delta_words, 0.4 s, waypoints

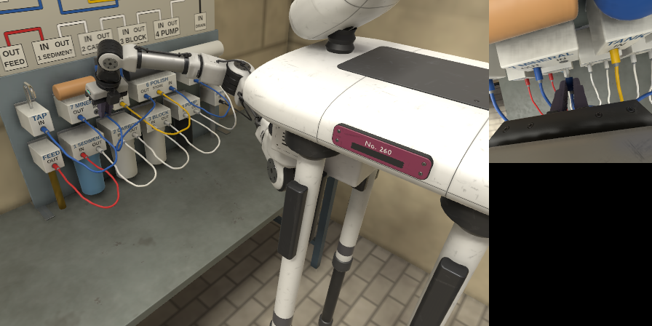R -422 511 1042, -32 90 29, 68 0 73, 12. Base. Camera 855, 2 55 83, 100 -3 0

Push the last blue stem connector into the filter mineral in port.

R left 14 down 6 away 7 tipaway 0 close 12 B500500500
